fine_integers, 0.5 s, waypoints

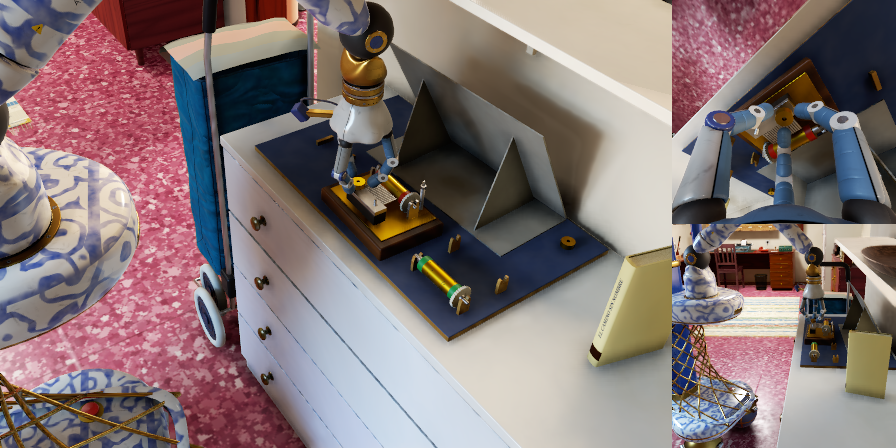R 566 98 86, 0 1 -100, 75 66 1, 29, tips 0 -22 146, 19 11 147, -19 11 146. Base. Camera 292 -791 801, 20 73 -66, 97 -24 3
56634,9834,8633,-12935,-28621,-145,2851,0,-2235,14628,1911,1133,14666,-1908,1136,14631,0,0,0

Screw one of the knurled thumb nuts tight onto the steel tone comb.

56640,9865,8621,3324,-31259,-39,2843,0,-2155,14627,1899,1134,14670,-1921,1134,14627,9,-8,0
